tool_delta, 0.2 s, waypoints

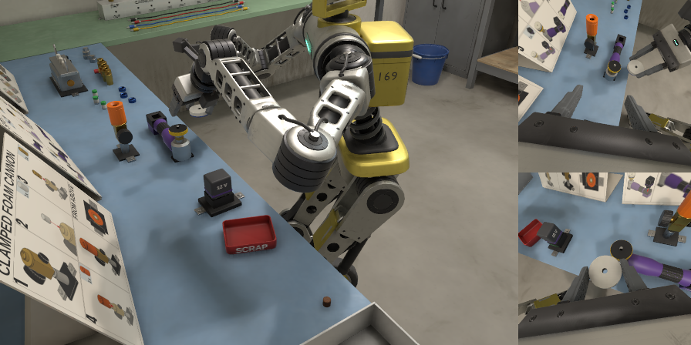R -183 537 1122, -33 72 -60, -87 0 49, 55. L -174 445 944, -41 73 55, 80 0 60, 76. Base. Camera 680, -2 56 83, 100 4 0

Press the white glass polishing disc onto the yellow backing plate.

R490535498492500508490 L500500500499500500500 B500500500
